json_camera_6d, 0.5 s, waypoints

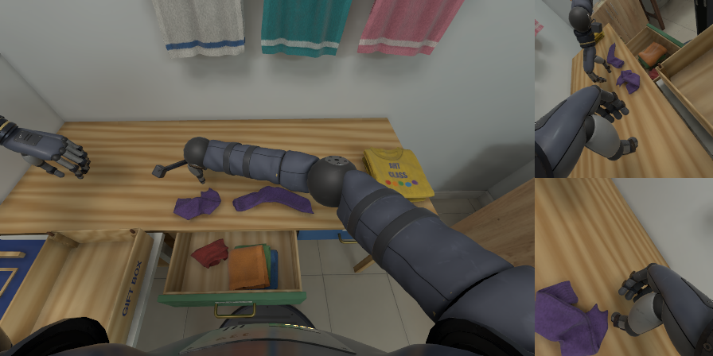R -224 -7 725, 1 61 80, -52 -68 52, 30, tips 15 24 124, 21 69 125, 4 69 125, -13 70 121, -28 71 110. L -534 -12 593, 1 58 81, -100 1 0, 40, tips 15 -19 124, 21 -74 125, 4 -74 125, -12 -75 122, -27 -77 109. Base. Head 0 54. Camera 1463, 0 -58 -81
{"right": {"position": [-0.224, -0.007, 0.725], "rotation": [-0.857, 0.418, -0.303, -0.516, -0.678, 0.524], "gripper": 0.030, "thumb": [0.015, 0.024, 0.124], "index": [0.021, 0.069, 0.125], "middle": [0.004, 0.069, 0.125], "ring": [-0.013, 0.070, 0.121], "little": [-0.028, 0.071, 0.110]}, "left": {"position": [-0.534, -0.012, 0.593], "rotation": [0.013, 0.812, -0.583, -1.000, 0.014, -0.004], "gripper": 0.040, "thumb": [0.015, -0.019, 0.124], "index": [0.021, -0.074, 0.125], "middle": [0.004, -0.074, 0.125], "ring": [-0.012, -0.075, 0.122], "little": [-0.027, -0.077, 0.109]}, "base": [0.000, 0.000, 0.000], "head": [0.001, 0.949]}

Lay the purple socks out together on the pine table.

{"right": {"position": [-0.224, 0.030, 0.777], "rotation": [-0.856, 0.418, -0.303, -0.516, -0.679, 0.522], "gripper": 0.029, "thumb": [0.015, 0.025, 0.124], "index": [0.021, 0.069, 0.126], "middle": [0.004, 0.069, 0.125], "ring": [-0.013, 0.070, 0.121], "little": [-0.028, 0.072, 0.110]}, "left": {"position": [-0.534, 0.023, 0.641], "rotation": [0.013, 0.812, -0.583, -1.000, 0.014, -0.004], "gripper": 0.040, "thumb": [0.015, -0.020, 0.124], "index": [0.021, -0.074, 0.125], "middle": [0.004, -0.074, 0.125], "ring": [-0.012, -0.075, 0.122], "little": [-0.027, -0.076, 0.109]}, "base": [0.000, 0.000, 0.000], "head": [0.002, 0.948]}
